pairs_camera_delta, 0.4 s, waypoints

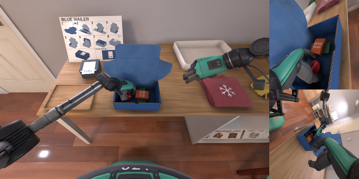R 259 -45 518, -6 24 97, -99 11 -9, 36, tips 15 21 124, 24 72 125, 6 72 125, -10 40 66, -21 39 60. L -39 39 686, -2 61 79, -75 52 -41, 59, tips 15 -10 124, 24 -84 125, 6 -84 125, -10 -40 66, -22 -39 59. Base. Head 0 49. Camera 585, 0 -61 -79

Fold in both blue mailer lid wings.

R: position x=+0 y=+0 z=+0 grip=+1 thumb thumb_x=+1 thumb_y=+0 thumb_z=-1 index index_x=+0 index_y=+0 index_z=+0 middle middle_x=+0 middle_y=+0 middle_z=+0 ring ring_x=+0 ring_y=+0 ring_z=+0 little little_x=+1 little_y=+0 little_z=-1 | L: position x=-5 y=-41 z=-56 rotation rx=+0.1 ry=+2.9 rz=+2.9 grip=-7 thumb thumb_x=+0 thumb_y=-7 thumb_z=+0 index index_x=+0 index_y=+3 index_z=+0 middle middle_x=+0 middle_y=+3 middle_z=-1 ring ring_x=-1 ring_y=+0 ring_z=+0 little little_x=+0 little_y=+0 little_z=+0 | base forward=+0 left=+0 turn_left=+0.0 | head pan=-0.1 tilt=-0.1
